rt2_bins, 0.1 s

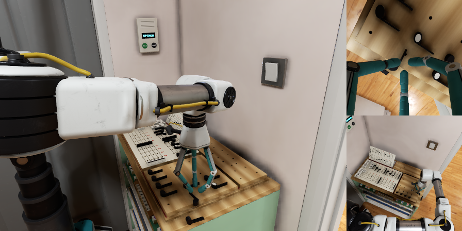R 505 -392 840, 0 0 -100, 99 11 0, 16, tips 0 -14 200, 12 7 200, -13 7 200. Base. Camera 280 -841 1249, 33 88 -34, 93 -37 -5

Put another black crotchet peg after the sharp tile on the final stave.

0 128 128 128 128 128 128 232 128 128 128 128 128 128 128 128 128 128 128 128
